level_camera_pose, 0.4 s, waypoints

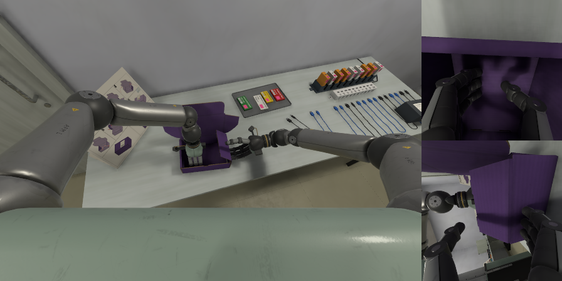R 93 684 349, -96 24 -12, 23 97 3, 103, tips 0 -60 146, 23 62 147, 0 61 147, -23 62 147. L -77 781 350, 0 100 -1, -9 1 100, 34, tips 0 26 145, 23 -25 147, 0 -26 147, -23 -25 147. Base. Head 0 60. Camera 802, 0 87 50, 100 0 0
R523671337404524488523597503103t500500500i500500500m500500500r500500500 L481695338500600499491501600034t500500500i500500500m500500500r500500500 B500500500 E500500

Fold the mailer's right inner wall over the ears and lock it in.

R522673337404525488525597503087t500510501i500494501m500492501r500494501 L481697337500600498491502600041t500509502i500500501m500501500r500498501 E501499
